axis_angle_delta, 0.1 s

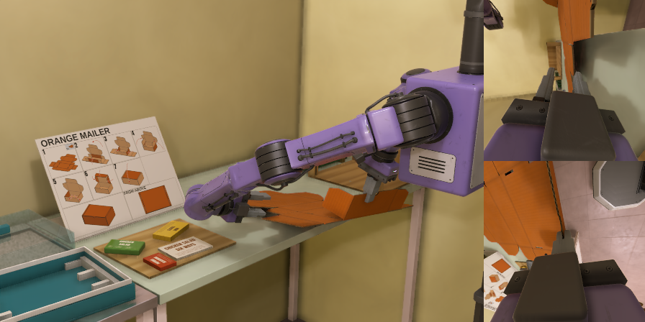R 304 0 950, 27 0 -96, -96 7 -27, 2. L 538 170 911, -20 -95 -22, 20 18 -96, 39. Base. Camera -596 1466 1554, 65 -70 -29, -73 -69 1

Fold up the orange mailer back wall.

right position: -2.0 -0.3 1.7; rotation: 0.45 0.89 -0.01 5.6; gripper: 0.1
left position: -0.2 -2.0 -0.4; rotation: 0.10 0.97 0.22 3.5
base: 0.0 0.0 0.0
